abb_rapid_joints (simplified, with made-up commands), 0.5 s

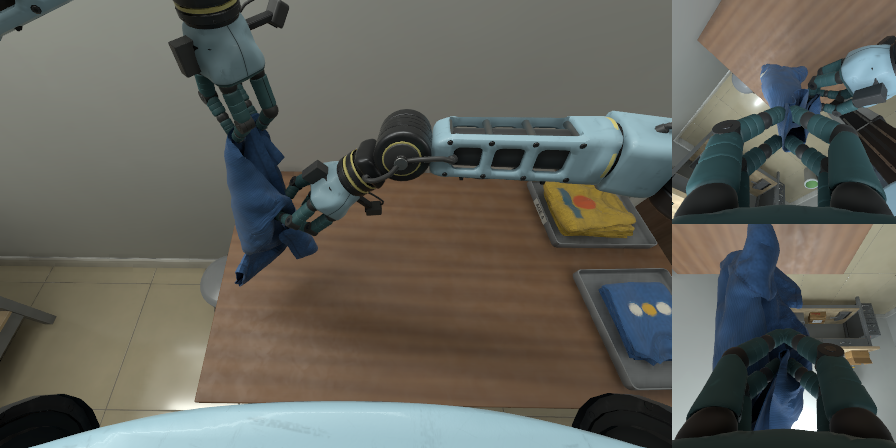R joints 88 35 -99 113 -82 37 71, 403 75 380, 0 71 -70, -100 0 0, 0, tips 19 -5 131, 19 4 133, -19 7 130, -19 -8 130. L joints 106 36 -84 97 -75 103 -71, 457 122 520, 0 0 -100, -71 -71 0, 0, tips 19 10 128, 19 -6 127, -19 -8 129, -19 8 128. Torso joints 927. Base. Head 0 57. Camera 125 0 793, 54 0 -84, 0 -100 0
T_ROB_R: MoveAbsJ [88.0,35.2,-98.7,112.9,-81.9,37.3,70.8], v10, fine, tool0;
T_ROB_R: g_MoveTo 0.0;
T_ROB_R: Set_thumb [18.6,-4.6,130.8];
T_ROB_R: Set_index [18.6,4.3,132.5];
T_ROB_R: Set_middle [-18.6,7.1,129.7];
T_ROB_R: Set_ring [-18.6,-7.8,129.8];
T_ROB_L: MoveAbsJ [106.0,35.9,-83.9,97.4,-75.0,103.4,-71.0], v10, fine, tool0;
T_ROB_L: g_MoveTo 0.0;
T_ROB_L: Set_thumb [19.0,10.2,128.3];
T_ROB_L: Set_index [18.6,-5.5,126.9];
T_ROB_L: Set_middle [-18.6,-8.2,128.5];
T_ROB_L: Set_ring [-18.6,7.6,128.2];
Set_torso [927.2];
Set_base [0.0,0.0,0.0];
Set_head [-0.1,57.4];

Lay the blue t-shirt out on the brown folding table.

T_ROB_R: MoveAbsJ [92.0,36.8,-99.8,116.7,-84.3,40.8,77.6], v40, fine, tool0;
T_ROB_R: Set_thumb [18.6,22.9,111.7];
T_ROB_R: Set_index [18.6,-37.6,97.3];
T_ROB_R: Set_middle [-18.6,-28.6,102.4];
T_ROB_R: Set_ring [-18.6,28.3,102.6];
T_ROB_L: MoveAbsJ [106.3,35.6,-85.0,96.7,-74.9,102.7,-56.1], v10, fine, tool0;
T_ROB_L: Set_thumb [18.9,-10.6,117.0];
T_ROB_L: Set_index [18.6,22.4,107.6];
T_ROB_L: Set_middle [-18.6,23.6,106.1];
T_ROB_L: Set_ring [-18.6,-23.6,105.9];
